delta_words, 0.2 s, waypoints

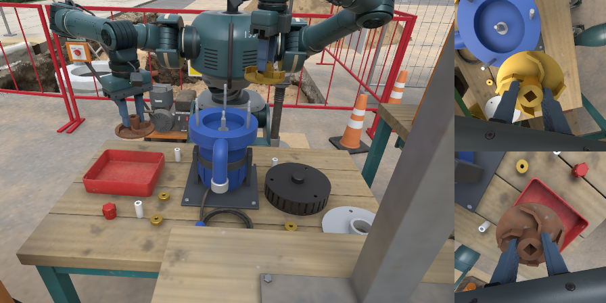R -238 340 688, 0 100 1, -69 0 -72, 31. L 100 193 713, -1 100 1, 52 0 85, 32. Base. Camera 1260, 1 53 85, 100 -3 0

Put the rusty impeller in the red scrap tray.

R left 24 down 49 away 1 cw 1 close 31 L left 58 up 3 near 22 tipnear 1 cw 7 close 31 B500500500
